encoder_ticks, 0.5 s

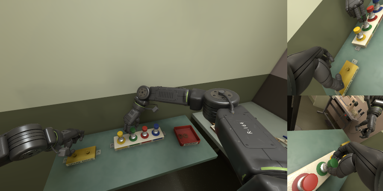R joints 89 31 -101 77 129 -68 -79, 519 -72 852, 0 0 -100, -41 91 0, 22, tips 12 23 104, 19 57 105, 5 57 105, -8 36 47, -18 35 43. L joints 89 62 -96 128 58 -59 51, 471 167 885, 0 0 -100, -92 40 0, 24, tips 13 -14 91, 14 -65 92, 5 -37 62, -8 -34 55, -18 -32 50. Torso joints 636. Base. Camera 139 -23 1324, 79 -22 -56, -27 -96 0
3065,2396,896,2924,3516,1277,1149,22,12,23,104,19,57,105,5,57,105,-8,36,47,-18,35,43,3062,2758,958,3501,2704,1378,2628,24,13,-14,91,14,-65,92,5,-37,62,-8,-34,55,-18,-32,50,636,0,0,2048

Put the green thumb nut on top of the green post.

3059,2393,894,2918,3516,1277,1138,6,13,35,101,19,51,104,5,51,103,-8,36,47,-18,35,43,3062,2758,958,3500,2704,1378,2628,24,13,-14,91,13,-65,92,5,-37,62,-9,-34,55,-18,-32,49,636,0,0,2048
